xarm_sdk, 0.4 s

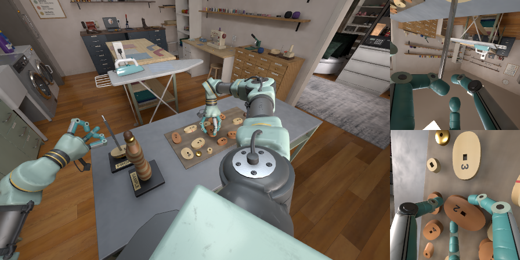R 292 -633 50, -25 26 -93, 65 -68 -36, 59, tips 0 -34 146, 34 17 146, -36 18 146. L 616 -232 219, 37 -92 -14, 64 36 -68, 9, tips 0 0 146, 17 -9 108, -16 -10 108. Base. Head -59 42. Camera 69 -76 597, 38 -63 -67, -85 -52 0
right.set_servo_cartesian([291.6, -632.8, 50.2, -159.1, 0.1, 43.7])
right.set_gripper_position(352)
right.move_thumb(0.0, -34.3, 145.5)
right.move_index(34.4, 17.1, 146.0)
right.move_middle(-35.5, 17.7, 146.0)
left.set_servo_cartesian([616.4, -232.1, 219.1, -101.9, 46.1, -166.9])
left.set_gripper_position(57)
left.move_thumb(0.0, -0.3, 146.3)
left.move_index(16.6, -9.4, 108.4)
left.move_middle(-16.2, -9.5, 107.9)
base.move(0.0, 0.0, 0.0)
head.move(-58.8, 42.1)

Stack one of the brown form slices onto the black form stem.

right.set_servo_cartesian([327.5, -586.0, 105.3, -158.7, -0.1, 62.2])
right.set_gripper_position(264)
right.move_thumb(0.0, -34.3, 145.6)
right.move_index(27.3, 16.4, 145.2)
right.move_middle(-28.9, 16.2, 145.0)
left.set_servo_cartesian([616.5, -231.9, 219.0, -101.9, 46.1, -166.9])
left.move_thumb(0.0, -0.9, 146.8)
left.move_index(16.5, -9.8, 108.2)
left.move_middle(-16.2, -9.5, 108.3)
base.move(0.1, 0.1, 0.0)
